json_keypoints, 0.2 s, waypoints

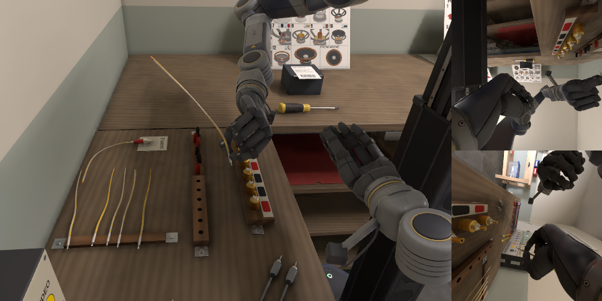R 376 42 137, 74 49 -46, -47 87 16, 0, tips 18 39 106, 19 52 108, 6 45 63, -10 43 57, -22 42 52. L 207 79 196, 34 -82 46, 48 57 66, 0, tips 15 -41 124, 22 -51 126, 4 -50 125, -12 -51 122, -27 -53 109. Base. Camera 466 542 493, -14 -82 -56, -99 15 3
{"right": {"points": [287.1, -16.3, 192.2, 380.6, 33.7, 135.1, 371.2, 51.0, 138.4], "thumb": [17.6, 38.5, 106.4], "index": [19.1, 52.4, 108.3], "middle": [6.3, 44.7, 63.5], "ring": [-9.9, 43.0, 56.7], "little": [-21.8, 41.7, 51.5]}, "left": {"points": [166.4, 177.7, 140.0, 211.7, 85.0, 202.2, 202.0, 73.5, 188.9], "thumb": [14.6, -41.3, 123.6], "index": [21.5, -50.9, 125.7], "middle": [4.5, -49.7, 124.6], "ring": [-12.3, -51.1, 121.7], "little": [-27.4, -52.9, 109.4]}, "base": [0.0, 0.0, 0.000]}

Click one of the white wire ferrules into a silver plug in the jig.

{"right": {"points": [264.4, -22.6, 167.3, 357.1, 37.8, 119.8, 345.2, 53.8, 121.2], "thumb": [17.7, 43.5, 103.5], "index": [20.0, 47.5, 105.2], "middle": [6.2, 44.8, 64.0], "ring": [-9.8, 42.5, 57.0], "little": [-21.7, 41.7, 52.2]}, "left": {"points": [166.3, 177.7, 139.9, 211.5, 85.1, 202.2, 201.9, 73.6, 188.9], "thumb": [14.7, -43.6, 122.9], "index": [20.7, -47.7, 124.7], "middle": [4.5, -49.2, 124.4], "ring": [-12.3, -51.3, 121.7], "little": [-27.1, -53.0, 109.3]}, "base": [0.1, 0.0, 0.000]}
